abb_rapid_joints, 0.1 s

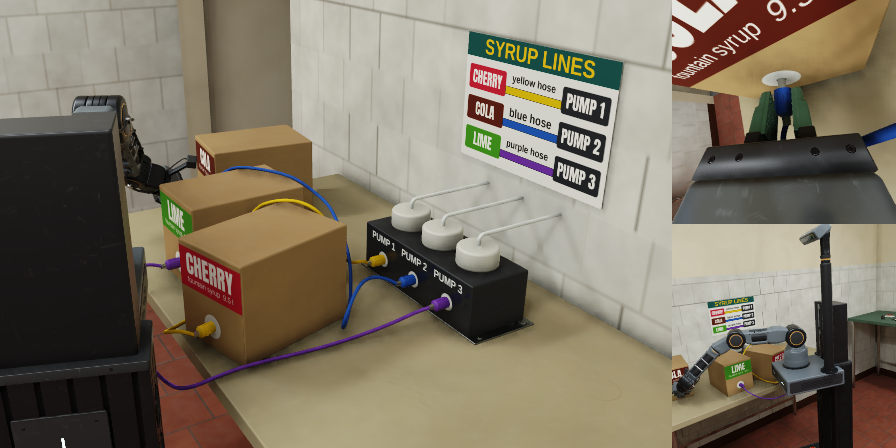R joints 6 79 52 101 -42 141, 720 -197 61, 39 -71 -59, -91 -21 -35, 20. Torso joints 579. Base. Camera -1118 -207 751, 90 -18 -39, -19 -98 0
MoveAbsJ [6.3,79.2,52.3,101.0,-42.4,140.6], vmax, fine, tool0;
g_MoveTo 20.2;
Set_torso [578.7];
Set_base [0.0,0.0,0.0];

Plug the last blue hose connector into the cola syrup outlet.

MoveAbsJ [6.4,79.4,51.8,101.1,-42.3,140.4], vmax, fine, tool0;
g_MoveTo 0.0;
